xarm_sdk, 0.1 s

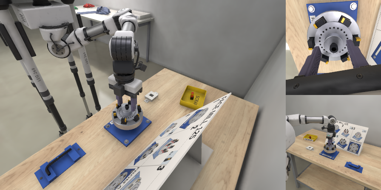R 747 4 947, 0 0 -100, 97 23 0, 52. Base. Camera 1058 -245 1329, -52 57 -64, 72 69 2
arm.set_servo_cartesian([746.8, 4.4, 947.2, 179.8, 0.0, 103.3])
arm.set_gripper_position(404)
base.move(0.0, 0.0, 0.0)

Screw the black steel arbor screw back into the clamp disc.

arm.set_servo_cartesian([746.7, 4.5, 946.9, 179.8, 0.0, 103.2])
arm.set_gripper_position(95)
base.move(-0.1, 0.0, 0.0)
